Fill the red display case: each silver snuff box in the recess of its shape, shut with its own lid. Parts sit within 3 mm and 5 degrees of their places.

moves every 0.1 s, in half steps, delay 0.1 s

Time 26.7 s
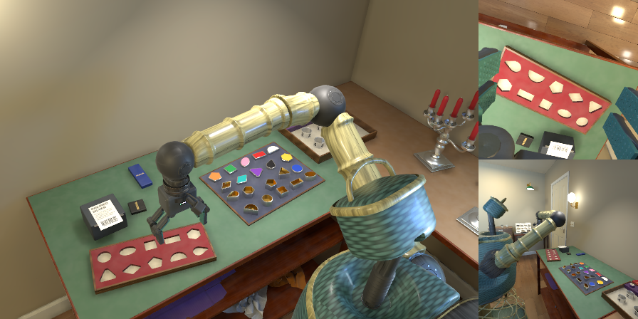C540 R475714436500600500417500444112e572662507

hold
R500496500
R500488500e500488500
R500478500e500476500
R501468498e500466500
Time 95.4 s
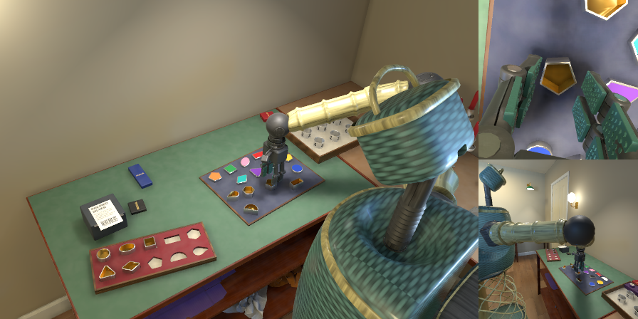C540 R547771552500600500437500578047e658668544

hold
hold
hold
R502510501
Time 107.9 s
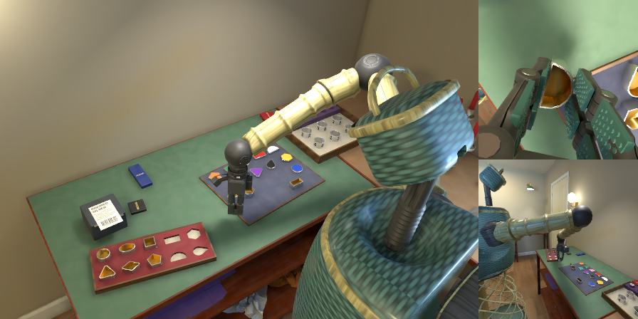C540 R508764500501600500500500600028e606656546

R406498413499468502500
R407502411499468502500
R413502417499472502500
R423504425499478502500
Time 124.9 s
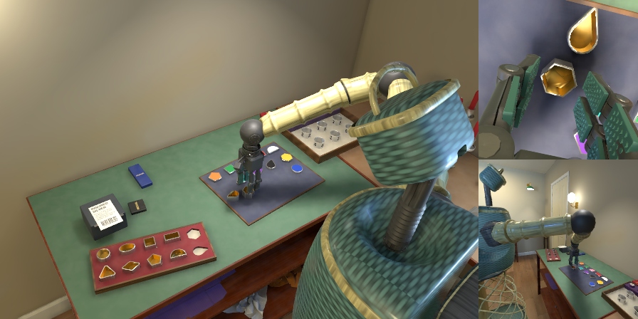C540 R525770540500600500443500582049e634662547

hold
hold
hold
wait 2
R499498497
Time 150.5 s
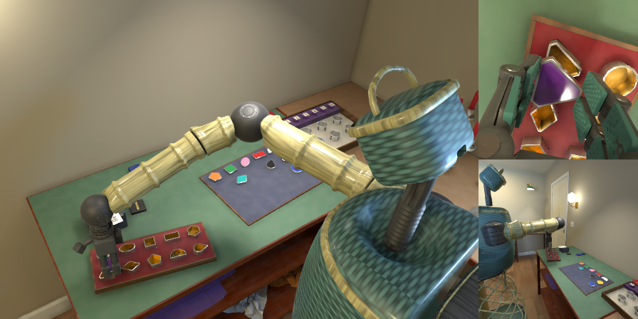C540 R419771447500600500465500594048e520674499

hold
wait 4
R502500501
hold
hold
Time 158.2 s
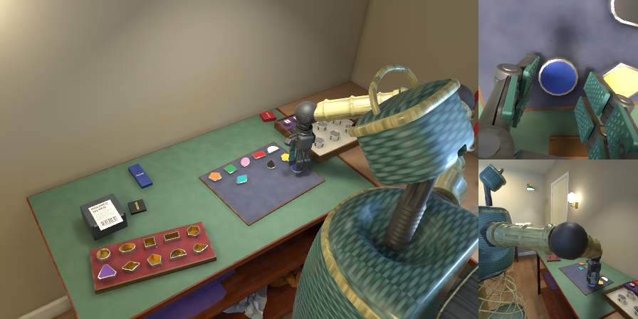C540 R576774579500600500469500595052e679673536

R500520500e499514502
R501526498e497514503
R501524498
R500518500
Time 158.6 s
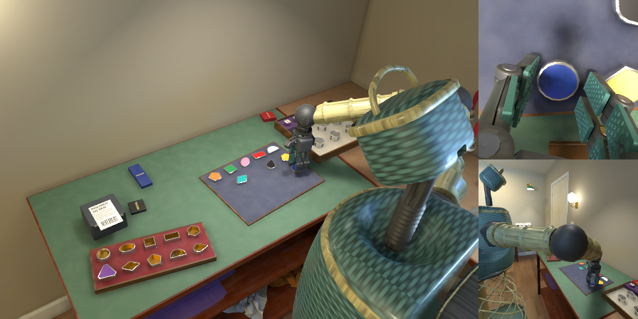C540 R576779578500600500469500595052e678675537

R498512499
hold
hold
R501500498500502500486
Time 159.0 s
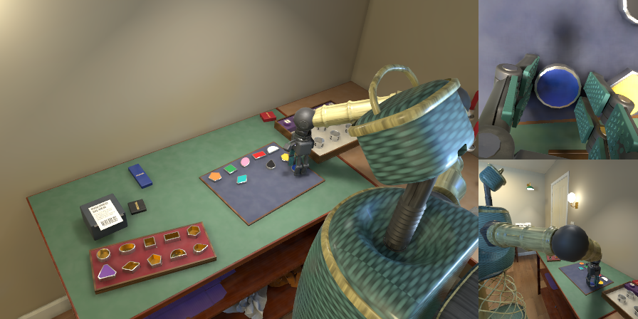C540 R576781579500600500469500595052e677675537

hold
R499500497500500500500
hold
hold
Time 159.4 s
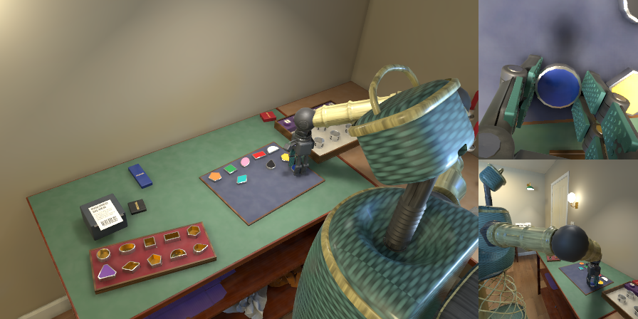C540 R576781578500600500470500595045e677675537

R500498500
hold
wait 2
R498482499
R499460497
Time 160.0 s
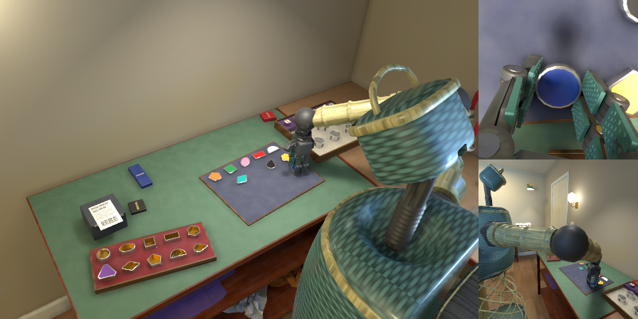C540 R576780579500600500470500595045e678675537

R497430497
R492404493
R480388484
R466386475
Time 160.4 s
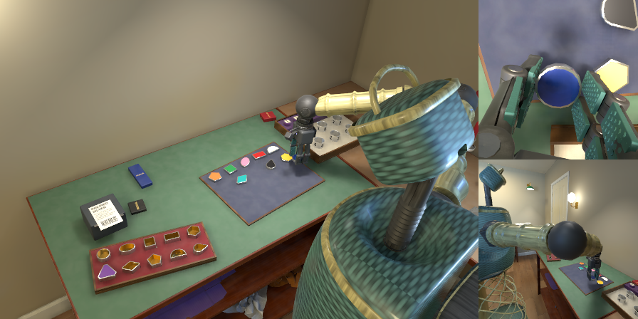C540 R574761577500600500470500595045e681670535

R440404459
R417434442501498498500
R402466430e429466525
R396488424e418474528
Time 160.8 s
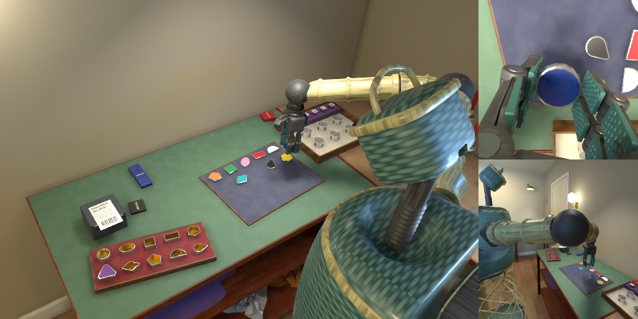C540 R557746566501600501469499595045e671662538

R396500424e411478528
R394500423497498501500e404474525
R394502423
R394500423
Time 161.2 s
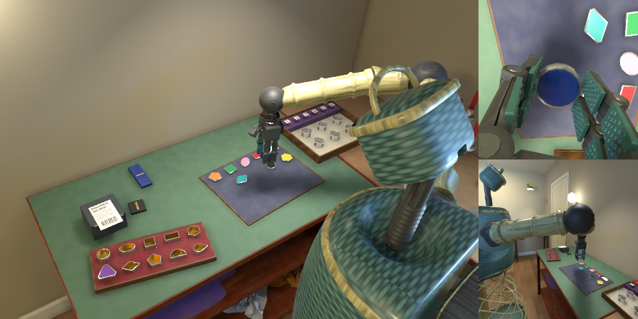C540 R534746549501600500469500595045e649656544

R394500421
R394500423
R395500426499498502500e386490503
R394500423e387494500
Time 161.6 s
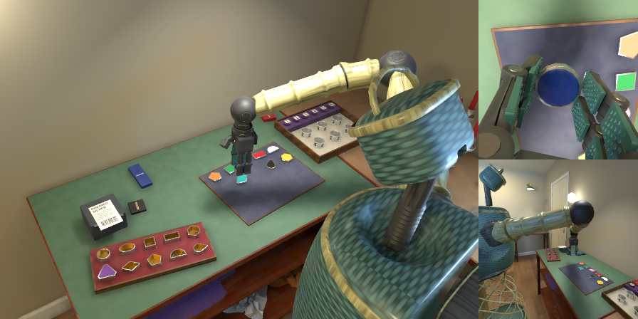C540 R511746532501600500468500595045e624651545

R396500424e386492493
R395498426e384492486
R394500423e383496481
R394500423e384496475
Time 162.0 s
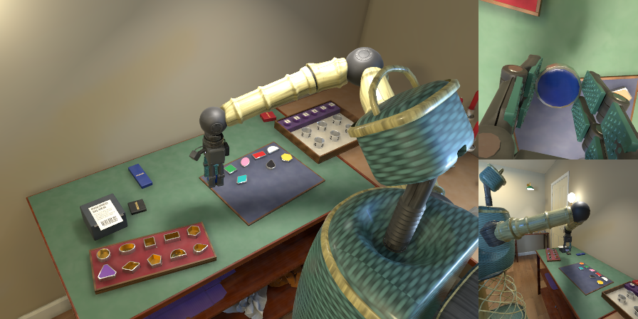C540 R487746516501600500468500595045e597650542

R396500424499498502500e386498469
R396500424e389506466
R395498426
R395500426
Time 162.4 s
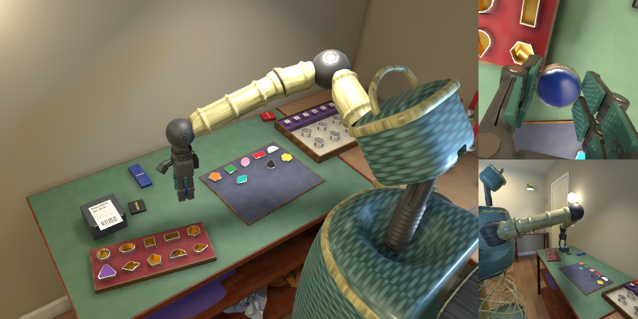C540 R464746499501600499467501594045e572650535

R395500426501498503500
R395500426
R395500426
R395500426
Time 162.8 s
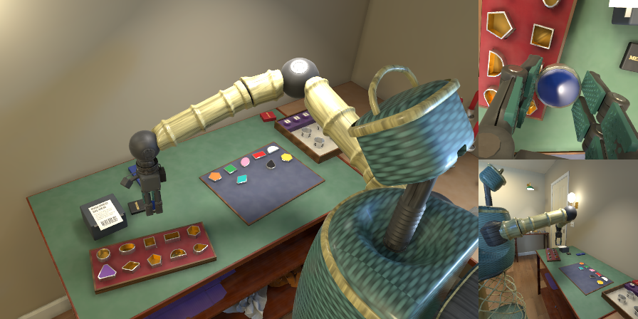C540 R441746483501600500466500594045e548652522

R397504427
R402514430
R417540442
R437564458
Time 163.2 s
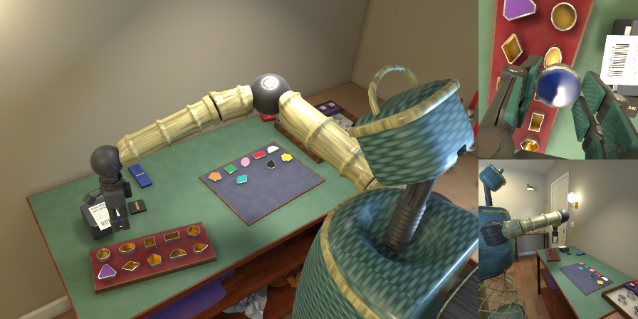C540 R420750467501600500466500594045e528659506

R460572475
R481570489
R492562497
R496550501500498500500
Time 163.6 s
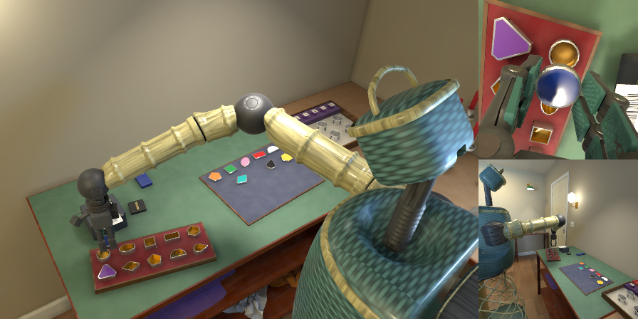C540 R414765463500600500466500594045e521669501

R497536501
R499524502
hold
R502502501
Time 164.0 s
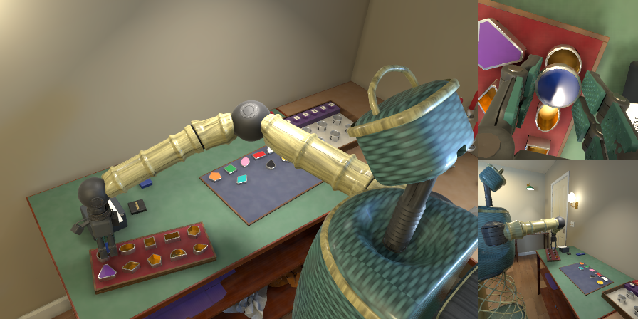C540 R413771463500600500465500594045e520673500

hold
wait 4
R503500499
hold
hold
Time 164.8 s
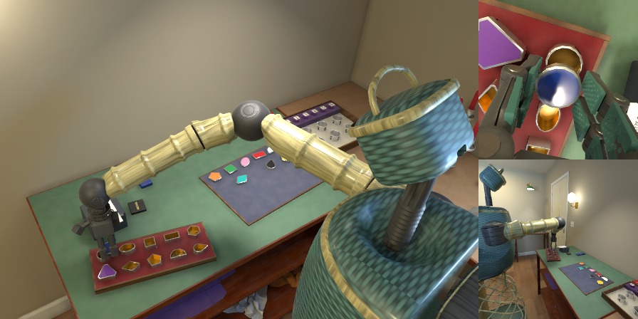C540 R414771463500600500465500594045e521673500

hold
R489502496
R479504493
R477506492
R482508496
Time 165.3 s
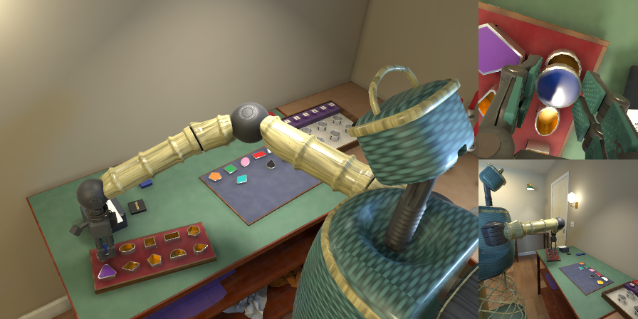C540 R411772462501600500465500594045e518675497

R491508497
R498508499
R500510500
R500514500
